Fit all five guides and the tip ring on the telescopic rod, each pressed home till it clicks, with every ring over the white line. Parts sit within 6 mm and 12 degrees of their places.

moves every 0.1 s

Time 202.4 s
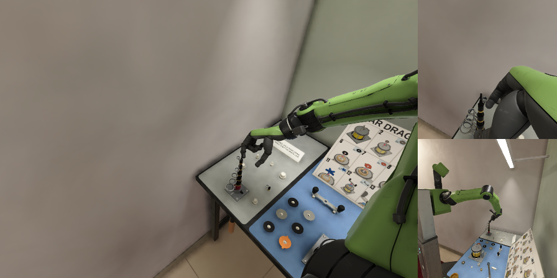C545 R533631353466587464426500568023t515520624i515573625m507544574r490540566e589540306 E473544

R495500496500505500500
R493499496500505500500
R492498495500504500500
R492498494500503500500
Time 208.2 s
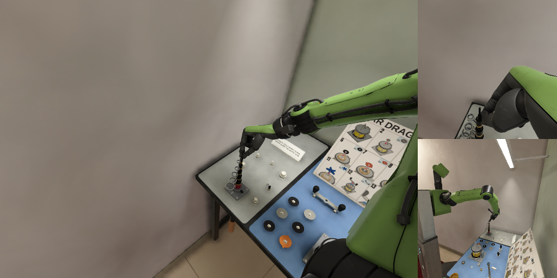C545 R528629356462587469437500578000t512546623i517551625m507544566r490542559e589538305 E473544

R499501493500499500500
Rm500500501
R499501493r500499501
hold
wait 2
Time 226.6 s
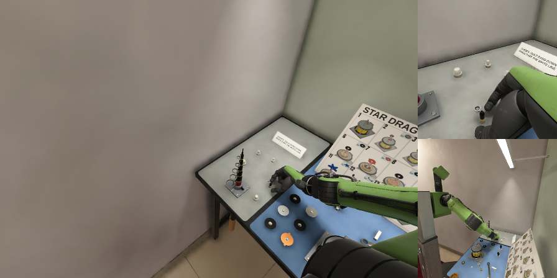C545 R559668352446584507514500599016t515525624i515568625m507544575r490540566e607580274 E473544

hold
hold
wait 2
R501496496
hold
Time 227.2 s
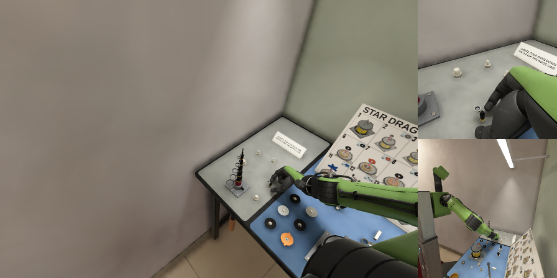C545 R559667353446584507513500599016t515525624i515568625m507544575r490540566e607580274 E473544

R500497496
hold
hold
R499497496499502499500t500504500i500496500
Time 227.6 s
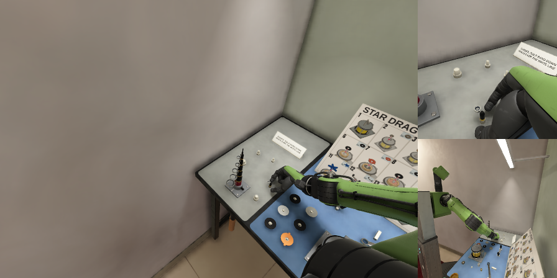C545 R559668353446584508514500599015t515525624i515568625m507544575r490540566e607580274 E473544

R499497497499504499500t500505500i500495500
R498497497500505500500i500495500
R498497497501505500500t500504500i501495500
R499498496501505500500t500503500i501495500
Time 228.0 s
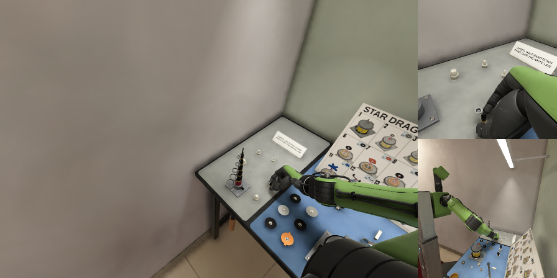C545 R558667353447584510520500598008t515530624i515563625m507543575r490540566e607580274 E473544

R499498496500505500500t500503500i501495500
R498498496500505500500t500504500i500495500
R498498497500505500500t500504500i500495500
Rt500504500i501495500
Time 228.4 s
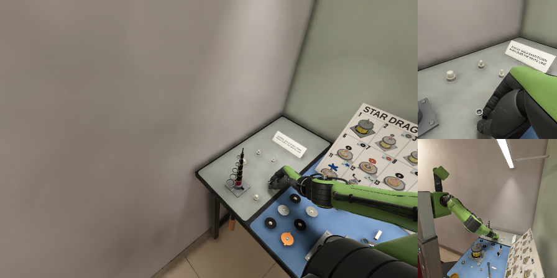C545 R558667353448584514528500596000t515535624i516557626m507543575r490540566e607582273 E473544

Rt500504500i500499500
R500498496t500501500i501497499
Rt500505498i501493497m500500499
R500496497500496500500t501509497i502488496m500500497r500500497
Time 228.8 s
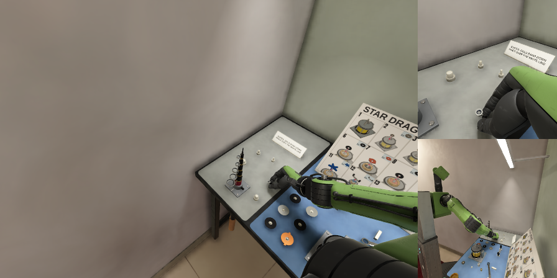C545 R558667353448584514527501596000t515536624i516555626m507544574r490540566e607582272 E473544

R500495497500492500500t501511496i502487495
R501493497500489500500i502488496m500500497r500500497
R501491497500487500500m500500497r500500497
R500487497500484500500m500500497
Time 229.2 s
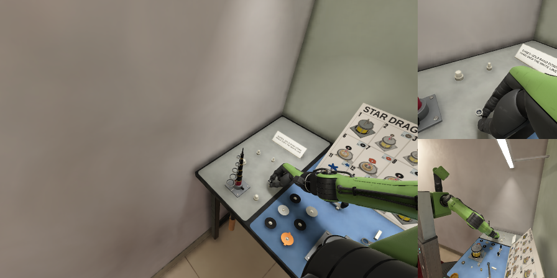C545 R558665354446584507513501599000t515537624i517555626m507544570r490540562e607577276 E473544

R500484497499482501500m500500497r500500497
R501480497497483503500
R501475497496483505500m500500497r500501497
R498471496496483506500
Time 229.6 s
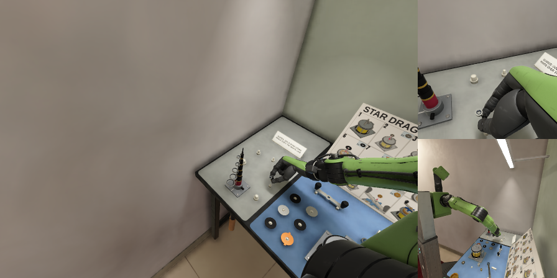C545 R558658354443581487484504599000t515537624i517554626m507544567r490540558e606567285 E473544

R494467495497483506500t502511497m500500497r500501498
R490463494499483506500
R488460494499483506500m500501498r500501499
R486458493500482505500
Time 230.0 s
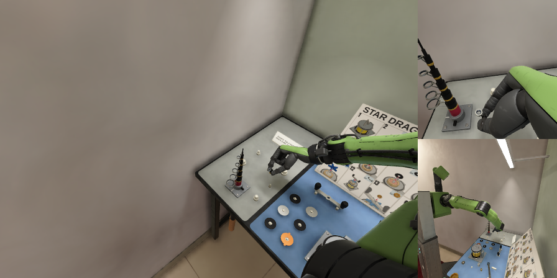C545 R554645355441576471460504591000t515537624i517554626m507544564r490542556e602560292 E473544

R485457493500482504500
R483455493500482504500t502511496m500501499r500502499
R483452493501482503500
R481450492502481502500
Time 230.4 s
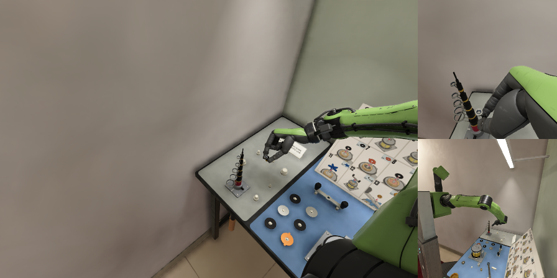C545 R547628355448573456437501577000t516537624i517554626m507545563r490544555e597550299 E473544

R480449492502481501500
R478449492503482500500
R474451492504483498500
R467463492506487496500
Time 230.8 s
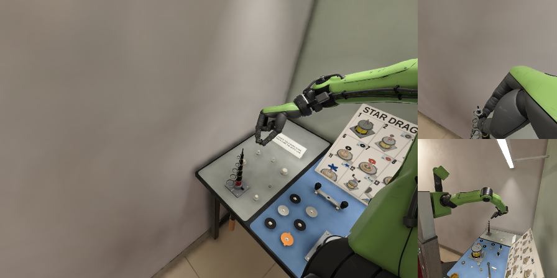C545 R538609355462577449419499559000t516537624i517554626m507546563r490544555e589537305 E473544

R464478492508491494500
R470491492507495494500
R480497494506497496500
R490500495503499498500
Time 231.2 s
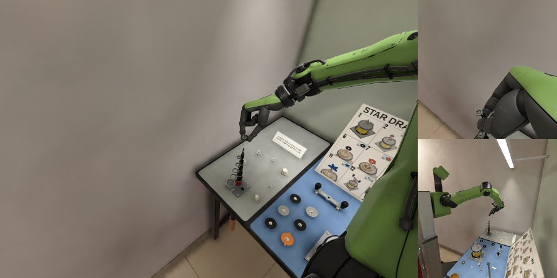C545 R527606354472584454415500552000t516537624i517554626m507546563r490544555e582527307 E473544

hold
hold
hold
R500505497501502501500
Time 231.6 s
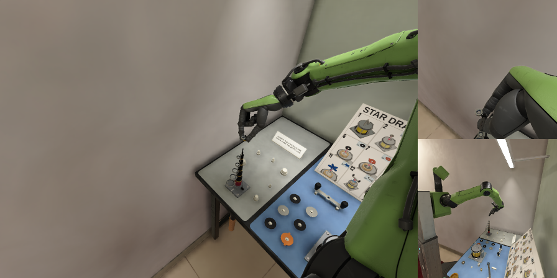C545 R527606354471584454415500553000t516537624i517554626m507546563r490544555e581526307 E473544

R500510497501505501500
R501514497500506501500
R501515496501507501500
R500514496501506501500
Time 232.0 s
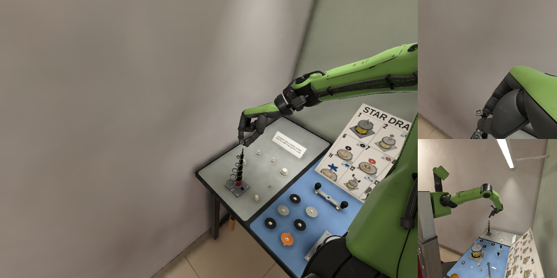C545 R527612355466584458420498560000t516537624i517554626m507546563r490544555e584530307 E473544

R500511496500505501500
R500505496500503500500
hold
hold
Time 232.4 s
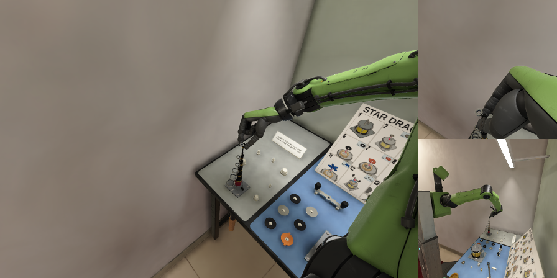C545 R527614355464584459422497563000t516537624i517554626m507546563r490544555e586532306 E473544

hold
R500499496
hold
R500500496
R500500495
hold
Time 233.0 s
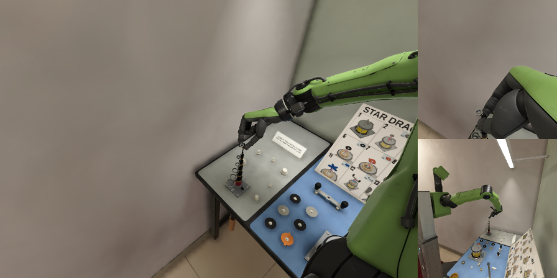C545 R527615355464584459422497563000t516537624i517554626m507546563r490544555e586532306 E473544

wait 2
R500500496
R499501496500501499500t503511497i501489496
R499503496
R500503495500501499500
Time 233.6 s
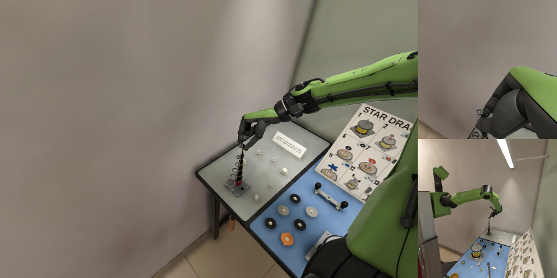C545 R527616355464584460423498564000t517537624i516555626m507546563r490544555e586532306 E473544

R500503496501500499500
R500503496502499498500
R499503495503497498500
R499502495503497498500
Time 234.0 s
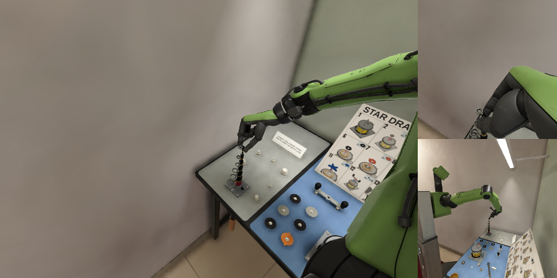C545 R527618355467586461422498562000t517537624i516555626m507546563r490544555e585532307 E473544

Rt500510497
hold
hold
Rt500505498i501494498
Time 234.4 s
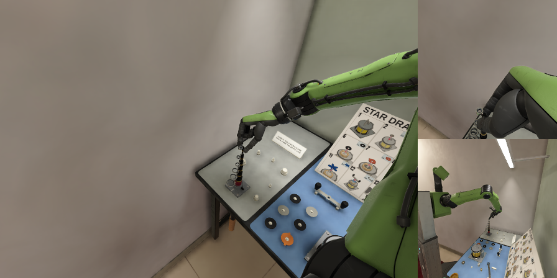C545 R527618355468587462421498561000t517537624i516555626m507546563r490544555e585532307 E473544

Rt501500500i500499500
Rt501499500i500502500
Rt501497500i500503500
Rt500496500i499504500
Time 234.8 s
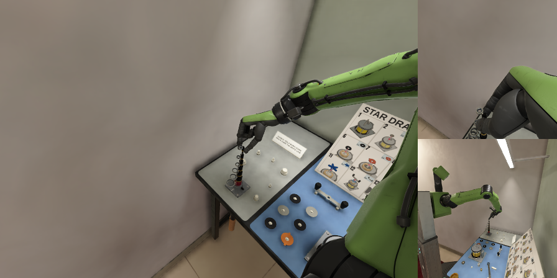C545 R527618355468587462421498561001t518535624i516557626m507546563r490544555e585532307 E473544

Rt499495500i499506500m500500502r500499502
Rt498498500m500498507r500497506
Rt498499500m500499504r500497506
Rm500499506r500498507
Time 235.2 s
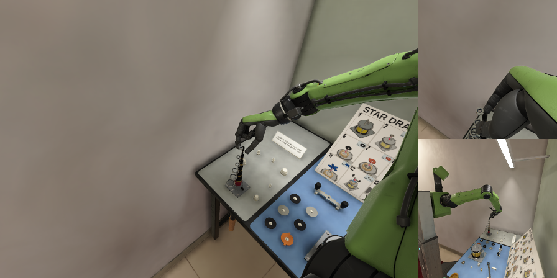C545 R527618355468587462421498561007t516531624i515563626m507544568r490541560e585532307 E473544

Rm499500505
Rr500500504
hold
R500496497500499500500m500500502
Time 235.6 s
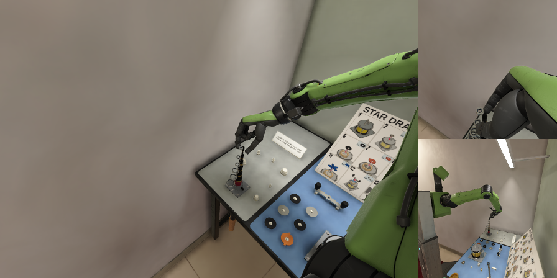C545 R527618355468587462421498561007t515531625i515563626m506544573r490540566e585532307 E473544

R500490497500496500500
R501486496500494500500
R503484495499492500500
R506487492497492500500
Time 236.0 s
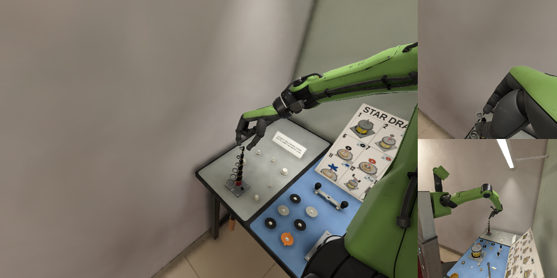C545 R527613355471586459416498555007t515531625i515563626m506544574r490540566e583530308 E473544

R508493491496494501500
R508498491496497501500
hold
R501499494
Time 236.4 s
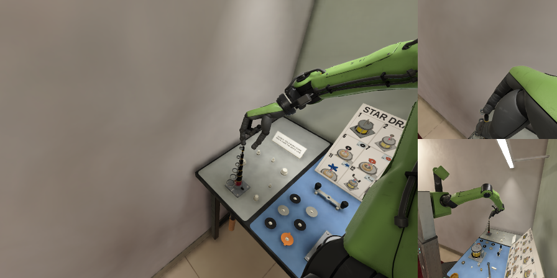C545 R530612353473584453414500550007t515531625i515563626m506544574r490540566e582530308 E473544

hold
hold
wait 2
R500499495
hold
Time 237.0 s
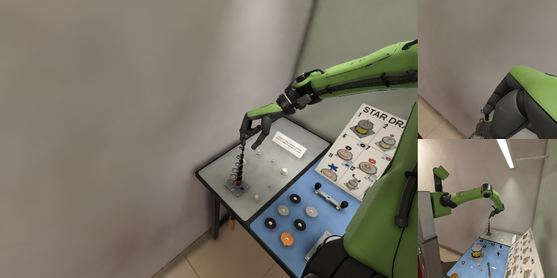C545 R530612353473584453414500550007t515531625i515563626m506544574r490540566e583530308 E473544

R500499494
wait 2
R500499495
R500502495e506513499
R500506495e506517499
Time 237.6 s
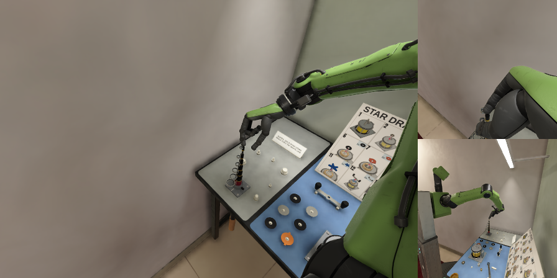C545 R530612353473584453413500550007t515531625i515563626m506544574r490540566e583529308 E473544

R500507495e506518499
R500506495
Ri499500500
hold
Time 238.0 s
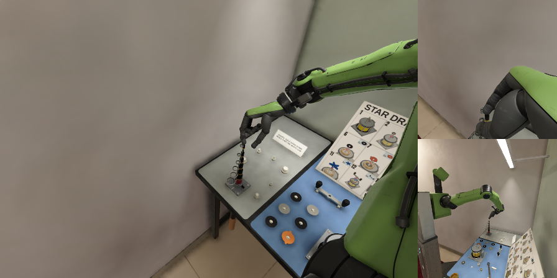C545 R530611353472584454414499550007t515531625i516561625m506544574r490540566e583530308 E473544

Ri499501500
hold
hold
R501507495i498502500
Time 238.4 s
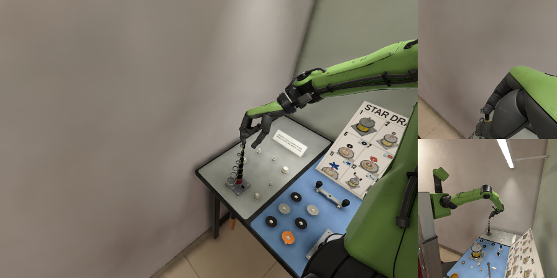C545 R530611353472584454414499550007t515531625i516562625m506544574r490540566e583530308 E473544

R501509495
R501509495i498502501
hold
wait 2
R501502495499498499500t499498500i497505501
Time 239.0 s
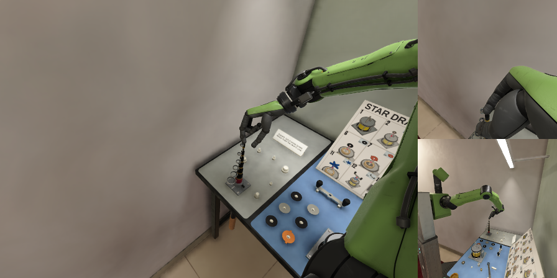C545 R530610354472584454414499550007t515531625i516561625m506544574r490540566e583530308 E473544

R502496496499496499500t500490500i497515501
R504491501499498499500t500488500i497518500
R507487506500502499500t500491500i499513500
R511486511500507499500i501502500
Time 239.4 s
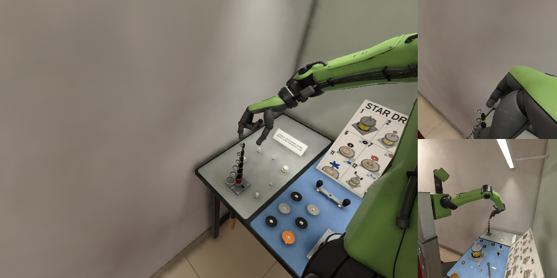C545 R531607355473584453413500549026t515520625i513578626m506544574r490540566e582528308 E473544

R515488516500511499500i502496500
R514492514500511500500
R511495508500508500500
R505496500500505500500
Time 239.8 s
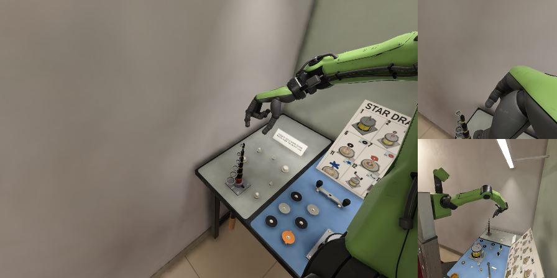C545 R536604364467584457420500561025t515519625i515575626m506544574r490540566e583529307 E473544

hold
hold
R500499492
hold
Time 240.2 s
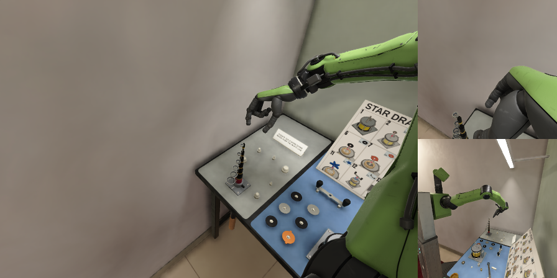C545 R537603364466584458422500562025t515519625i515575626m506544574r490540566e584529307 E473544

hold
hold
hold
hold
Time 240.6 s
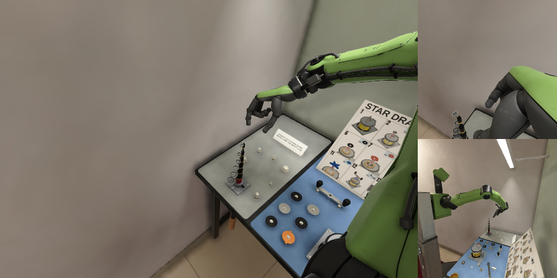C545 R537604364466584458422500562025t515519625i515575626m506544574r490540566e584529307 E473544

hold
hold
hold
hold
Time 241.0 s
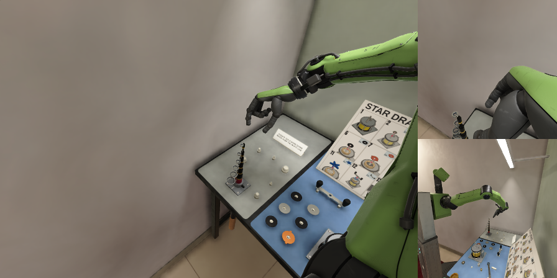C545 R537604364466584458422500562025t515519625i515575626m506544574r490540566e583529307 E473544

done
